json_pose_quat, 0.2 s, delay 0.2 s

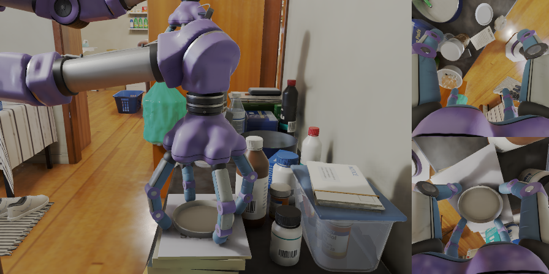R 657 -575 90, 0 0 -100, 16 -99 0, 117, tips 0 -68 179, 68 0 179, 0 68 179, -68 0 179. L 737 -11 300, 0 0 -100, -43 -90 0, 195, tips 0 110 179, 110 0 179, 0 -110 179, -110 0 179. Camera 543 -1074 389, 22 93 -30, 97 -22 1
{"right": {"position": [0.657, -0.575, 0.090], "rotation": [0.001, 0.997, 0.081, -0.002], "gripper": 0.117, "thumb": [0.000, -0.068, 0.179], "index": [0.068, 0.000, 0.179], "middle": [0.000, 0.068, 0.179], "ring": [-0.068, 0.000, 0.179]}, "left": {"position": [0.737, -0.011, 0.300], "rotation": [0.000, 0.975, -0.221, 0.000], "gripper": 0.195, "thumb": [0.000, 0.110, 0.179], "index": [0.110, 0.000, 0.179], "middle": [0.000, -0.110, 0.179], "ring": [-0.110, 0.000, 0.179]}}

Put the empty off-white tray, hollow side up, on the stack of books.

{"right": {"position": [0.657, -0.575, 0.103], "gripper": 0.130, "thumb": [0.000, -0.075, 0.179], "index": [0.079, 0.000, 0.179], "middle": [0.000, 0.074, 0.179], "ring": [-0.074, 0.000, 0.179]}}
